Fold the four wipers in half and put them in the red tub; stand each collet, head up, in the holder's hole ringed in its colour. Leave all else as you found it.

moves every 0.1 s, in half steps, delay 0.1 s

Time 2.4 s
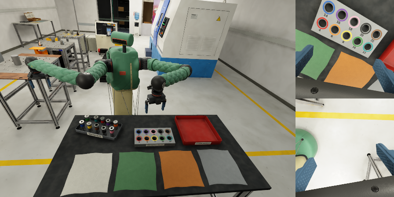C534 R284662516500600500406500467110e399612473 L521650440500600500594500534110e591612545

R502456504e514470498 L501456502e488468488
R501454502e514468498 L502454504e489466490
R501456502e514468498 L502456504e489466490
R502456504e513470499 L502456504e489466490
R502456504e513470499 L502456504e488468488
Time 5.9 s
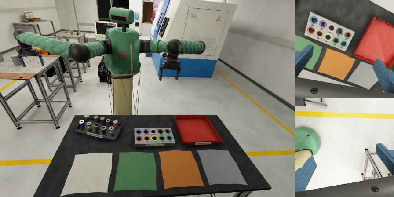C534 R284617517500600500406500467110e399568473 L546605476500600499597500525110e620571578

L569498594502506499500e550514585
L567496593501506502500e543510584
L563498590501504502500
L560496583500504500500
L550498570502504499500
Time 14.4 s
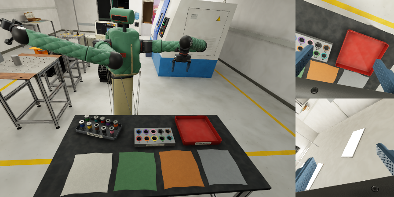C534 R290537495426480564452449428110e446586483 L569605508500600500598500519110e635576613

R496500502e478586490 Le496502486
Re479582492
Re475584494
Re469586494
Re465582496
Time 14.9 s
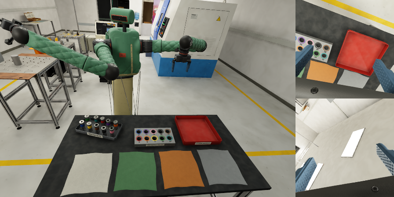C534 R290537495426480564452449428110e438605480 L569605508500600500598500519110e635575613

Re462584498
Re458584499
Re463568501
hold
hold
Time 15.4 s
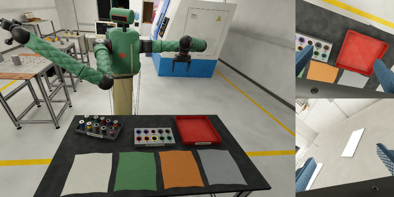C534 R290537495426479564452450428110e429620479 L569605508500600500598500519110e635576614

hold
hold
Re482538504
Re460564505
Re446578507
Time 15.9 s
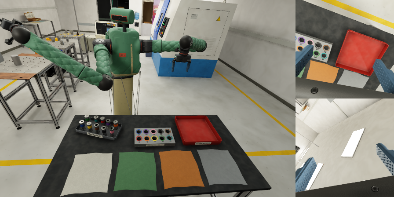C534 R290537495426479564452449428110e425626479 L569605508500600500598500519110e635575613

Re438578509
Re437576511
Re436574514
Re431572516
Re425570519
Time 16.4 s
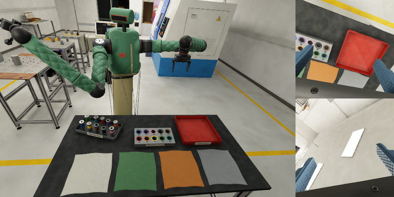C534 R290537495426479564452449428110e408643481 L569605508500600500598500519110e635576614

Re418568522
Re412564525
Re410560528
Re406552530
Re405548533
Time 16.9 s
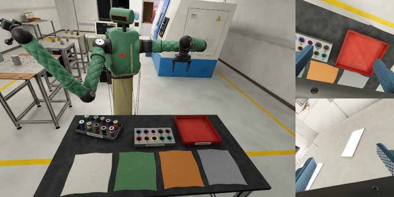C534 R290537495426479564452449428110e384657486 L569605508500600500598500519110e635575613

Re404542535
Re399536538
Re410524535
R499498503
hold
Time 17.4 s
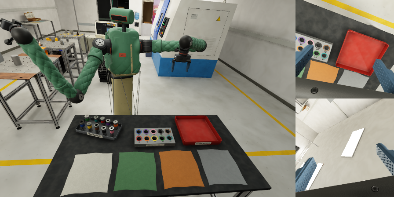C534 R289537495426479564452449428110e361664494 L569605508500600500598500519110e635576614

hold
hold
hold
hold
Re533498489
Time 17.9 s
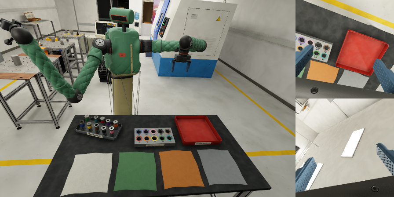C534 R290537495426479564452449428110e361664494 L569605508500600500598500519110e635576613

Re565492479
Re582486473
Re583482475
Re581476476
Re579476479
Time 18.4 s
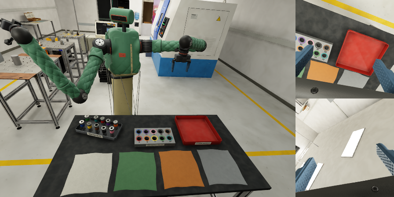C534 R290537495426480564452449428110e380659487 L569605508500600500598500519110e635576613

Re578476482
Re576472483
Re574470484
Re570466485
R499496503501500502500e561468490
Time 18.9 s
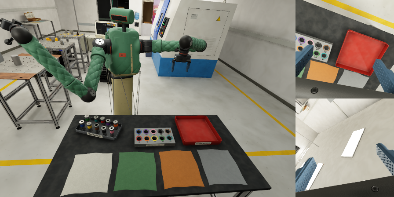C534 R290537495426480564452449428110e399649482 L569605508500600500598500519110e635576613

R498488501504500505500e534486498
R497476497506498508500
R495460494513496514500
R496446491517494518500
R501434484522494523500
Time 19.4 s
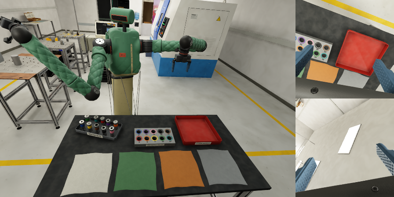C534 R290531494427469561457451424110e399648482 L569605508500600500598500519110e635575614

R510422478524494529500
R516420473525492530500
R522422470527492530500
R529426467528492531500
R535428462528492531500
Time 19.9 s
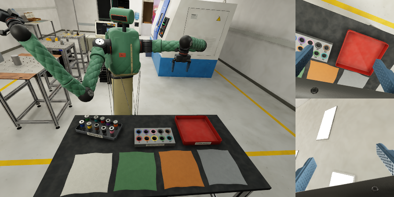C534 R294511487435440547474460412110e384653484 L569605508500600500598500519110e635575613

R543432458528494531500
R546436457528494531500
R551442452528494531500
R554446451527492530500
R561452450527494530500
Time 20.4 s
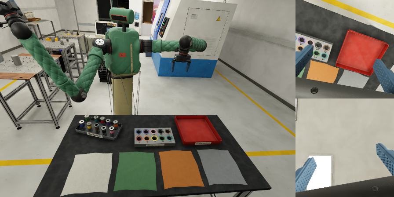C534 R307495475454415526489476404110e369657488 L569605508500600500598500519110e635575613

R566454448528494531500
R568462447528494531500
R570468446528494531500
R573474444528494531500
R575480443528496531500
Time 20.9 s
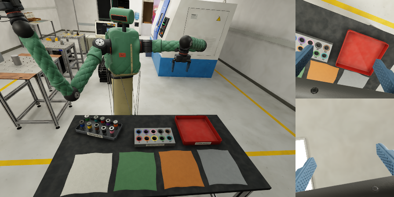C534 R327485458481402500498501400110e353658492 L569605508500600500598500519110e635575613

R578488444527496530500
R580494444527496530500
R583500442528496531500
R581506445528496531500
R581514445528496531500
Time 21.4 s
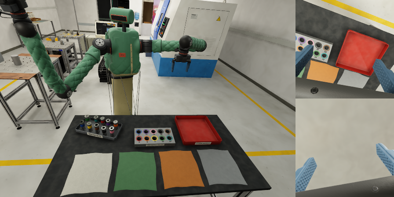C534 R348485443508403476498524403110e335655498 L569605508500600500598500519110e635575613

R582520445528496531500
R581526445528496531500
R578532449528498531500
R576540450528498531500
R576546450529498531500
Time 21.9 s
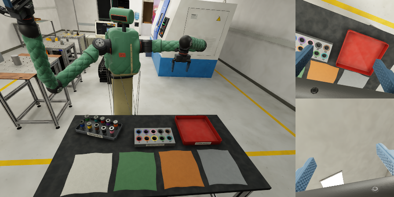C534 R367492429532416456492543410110e316647506 L568605508500600500598500519110e635575613

R572550451529498531500
R571556454528498531500e425430532
R566562457528498531500e424424535
R561566461528500531500e436422529
R560570464528500531500e445420525
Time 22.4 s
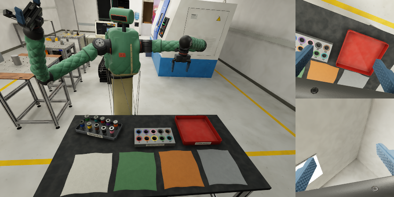C534 R385507416552441439479560423110e298631513 L568605508500600500598500519110e635576613

R557572465526500532500e453420522
R552576470524500533500e466428513
R548578471525500535500e478438506
R545580477525500535500e497456493
R542578481523500536500e505470487
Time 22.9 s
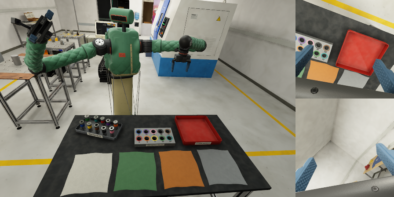C534 R398528406565472429459567437110e289615518 L568605508500600500598500519110e635576613

R539582484521498536500e513482481
R534580487520498535500e520490476
R530586488521498536500
R526584490521498536500
R522584494520496535500
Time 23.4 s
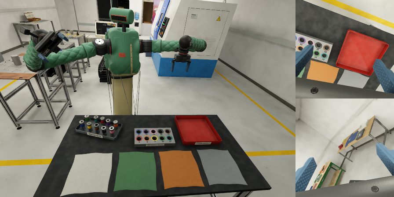C534 R408553401568512428437559450110e291611515 L568605508500600500598500519110e635576613

R521586497519494536500
R518588501519494536500
R517590503519492536500
R516590506519492536500e527502472
R517594508519490536500e527500472
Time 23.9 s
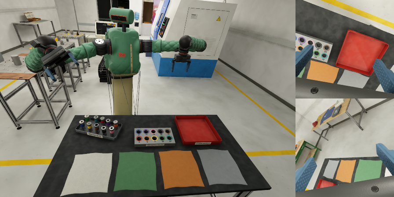C534 R412578400563544437423544454110e294611511 L568605508500600500598500519110e635576613

R518592511519488533500
R524596513519484533500
R527592516517484532500
R531594519517482532500
R532586523519480531500
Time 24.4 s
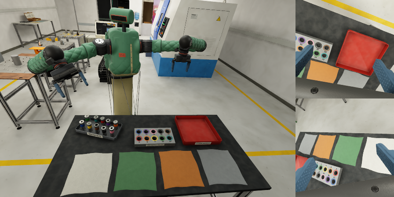C534 R418601403555568452419529449110e301613506 L568605508500600500598500519110e635576613

R529578524518478529500
R525568526516476530500
R523564527513476529500
R523552527513476529500e549502462
R522542525513474527500e551498461
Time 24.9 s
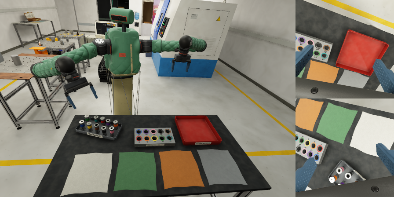C534 R424621408542587472425516436110e310615499 L569605508500600500598500519110e635576613

R522534525513472527500
R522528525512470525500e552488461
R521514521511470524500e552480461
R523506520509470524500
R524498520509470524500
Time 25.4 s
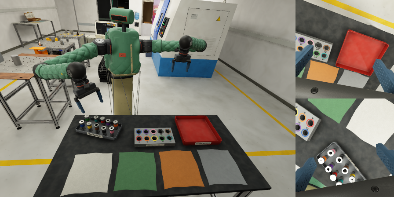C534 R431629414522597492444506417110e320611491 L569605508500600500598500519110e635576613

R527488516508468523500
R528478513506468522500
R527472512504470518500
R526470508503474516500e556462468
R522470505501478513500e544452476
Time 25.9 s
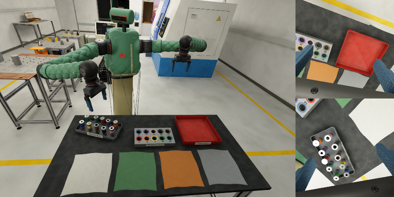C534 R438625417505600501468502405110e333604483 L569605508500600500598500519110e635576613

R516472506500484509500e535454480
R511478504501488506500e530466484 Le495500485
R503488503e524488489
R501490502501496502500e522492490
R497502503
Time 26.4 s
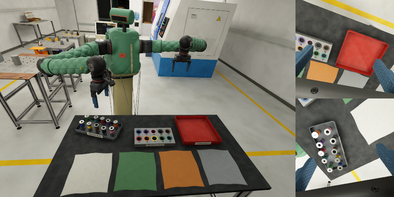C534 R441620417500600501477501403110e336596482 L569605508500600500598500519110e635574614

R499498503500500500500
hold
B502501498
B505504495
B508508492
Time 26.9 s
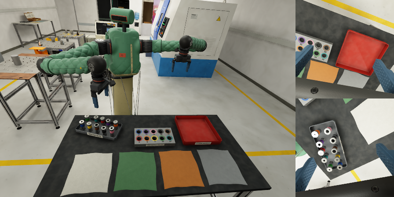C534 R441620417499600502477501403110e336596481 L569605507500600500598500519110e635575612

B511511489
B515514485
B519518481
B521520479
B524522476
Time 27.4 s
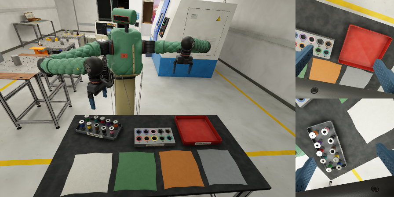C534 R438621413499600502472501404110e337596482 L571605496500600500599500514110e643575595

B526524474
B529526471
B530527471
B532529469
B531529469
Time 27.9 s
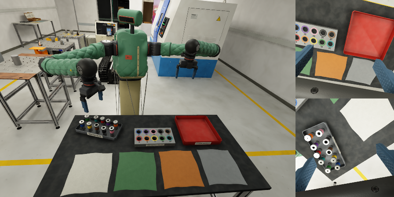C534 R432620405500600502462501407110e339596484 L572605474500600500600500504110e655575564

B531528469
B532529469
B531528470
B529527471
B527525473
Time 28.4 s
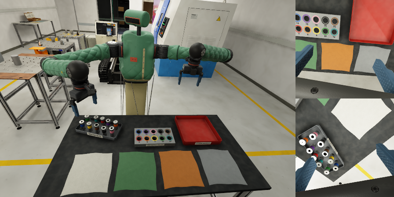C534 R425620396500600502452501412110e341596486 L572605449500600500600500492110e664575531

B525523475
B523521477
B520519480
B517516483
B514513486
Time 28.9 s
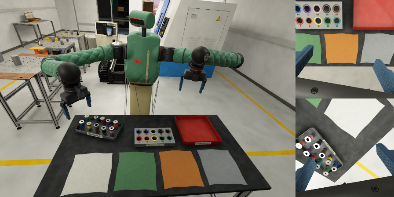C534 R418621390500600502444501417110e342596487 L570605430500600500599500484110e668575506

R497498503 B510509490
B506506493
hold
hold
hold
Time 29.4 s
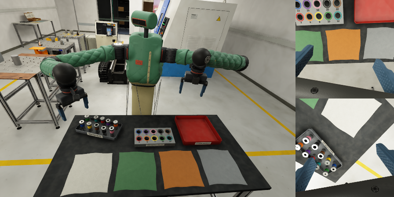C534 R416621389500600502443501418110e342596487 L569605425500600500598500482110e669575500

hold
hold
hold
hold
hold
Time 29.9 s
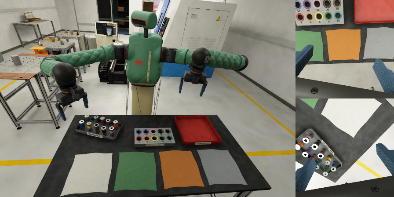C534 R416621389500600502443501418110e343596487 L568605425500600500598500481110e669575499

hold
R500498504 L498498505
R499504503e512512488 L499504503e490510487
R499516503e512524488 L499516503e490522487
R499530503e512538488 L499530503e489536485
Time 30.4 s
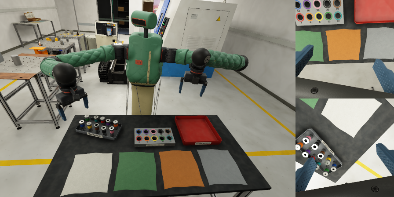C534 R416622389500600502443501418110e342598487 L568606426500600500598500482110e669577500

R500540500e512544488 L498540501e492544486
R499552503e510550489 L498550501e492548488
R500552504e510554489 L499552503e493552490
R500546504e510552489 L500546504e492552488
R499538503e512546488 L500538504e492546488
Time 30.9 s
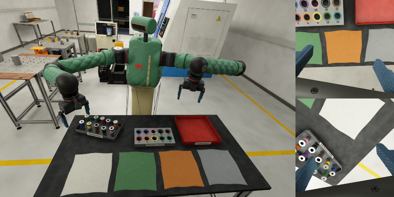C534 R416634389500600502443501418110e342610487 L568619425500600500598500482110e669589499

R499532503e512540488 L500532504e490538487
R499532503e512540488 L499532503e491540489
R499538503e512548488 L499538503e490546487
R499544503e512552488 L499544503e492552488
R501542502e512550488 L499542503e492548488
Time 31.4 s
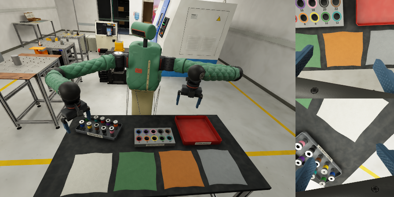C534 R416645389500600502443501418110e342621487 L568629426500600500598500482110e669600499

R501536502e512542488 L499536503e492542488
R499530503e510538489 L499530503e491536489
R498536505e510544489 L499536503e491542489
R500534504e512546488 L499534503e491546489
R499528503e512542488 L499528503e490542487
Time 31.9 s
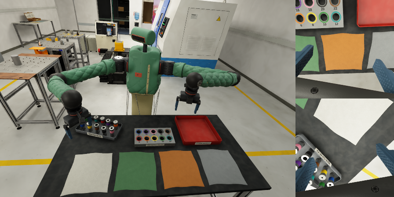C534 R416656389500600502443501418110e342631487 L568641426500600500598500482110e669610499

R500512500e512524488 L499512503e490524487
hold
hold
R498498505
hold
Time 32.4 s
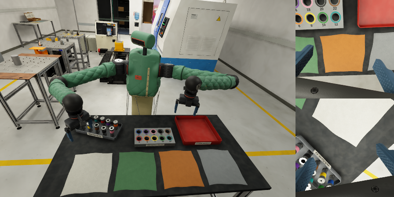C534 R416658389500600502443501418110e343634487 L568642426500600500598500482110e669613499

L500498500
R497500499500498500500 L492498497500502500500
R495500498500496500500 L481498493500506500500
R491502495500494500500 L468498488500510500500
R486502493500492500496 L459498483500514500496
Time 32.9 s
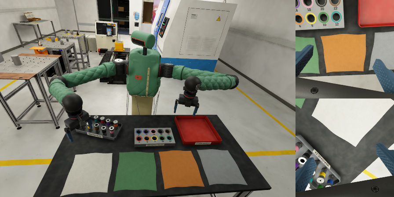C534 R416658388500600502444501417110e343634487 L566643424500600500598500479110e666612496

R485504491500490500500 L450498481500518500500
R482504490500488500493 L441500477500520500494
R482506489498486501500 L435500473500522500500e441496439
R479506488497484499500 L429502469500526500500e436494437
R478508486499482498500 L421502466498528501500e427500432
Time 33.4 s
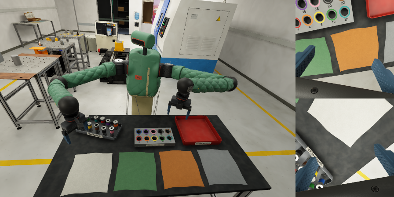C534 R411661384500600501455501411103e343634487 L550643416500600500591500459104e655611483

R476510482500482500494 L411506464498530501495e419502429
R476514480498480501500 L405510460498534501500e412504428
R476516480498478501496 L404512458500534500497e406506429
R476518482500478500500 L401514457500536500500e399510430
R479518483500480500497 L402516459498534501497e400512436
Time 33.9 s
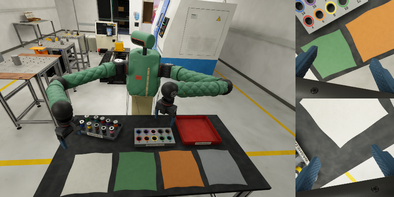C534 R405665379500600501471501404093e343635487 L528646406500600501577500437096e634610466

R479518483498480501500 L407518461498532501500e406516444
R482518484498482501496 L413520465498530501497e406518449
R484520485498482501500 L413524465498530501500e406518453
R487520486498482501496 L419526467498528501497e408518458
R487520486499484498500 L423526467498526501500e410520462
